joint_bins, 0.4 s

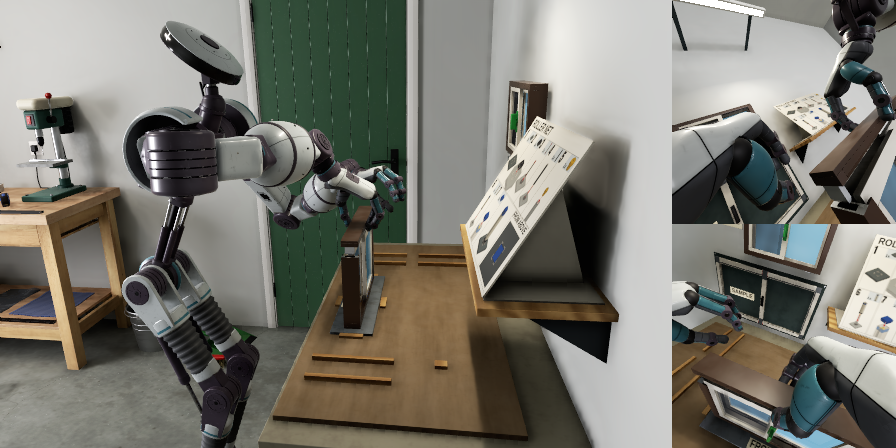R joints 124 62 -103 140 -121 63 -89, 545 -108 259, -6 30 -95, 100 3 -5, 37, tips 21 30 153, 30 87 154, 6 87 154. L joints 35 40 -19 134 39 -36 10, 626 66 270, 58 -49 -65, -49 43 -76, 27, tips 21 -34 153, 30 -82 155, 6 -82 154. Torso joints 488. Base. Camera 731 -1445 653, -18 94 -28, 98 17 -4

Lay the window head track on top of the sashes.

126 128 127 128 125 127 128 48 128 128 128 128 128 128 128 128 128 128 128 128 128 128 128 128 58 128 128 128 128 128 128 128 128 128 128 128 128 128
